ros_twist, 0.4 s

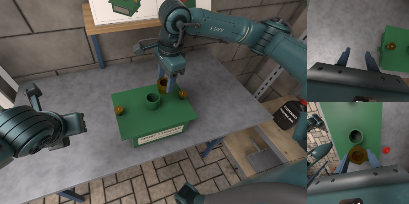R 420 -231 193, 1 0 -100, 92 -39 0, 53. L 516 62 159, 45 -29 -85, -52 -85 1, 46. Base. Camera 205 77 552, 41 -48 -78, -74 -68 3

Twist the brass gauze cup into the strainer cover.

right_twist: {linear: {x: 0.034, y: 0.073, z: -0.019}, angular: {x: 0.00, y: 0.00, z: 0.00}}
right_gripper: {position: 0.043}
left_twist: {linear: {x: 0.000, y: 0.000, z: 0.000}, angular: {x: 0.00, y: 0.00, z: 0.00}}
left_gripper: {position: 0.046}
cmd_vel: {linear: {x: 0.000, y: 0.000}, angular: {z: 0.000}}
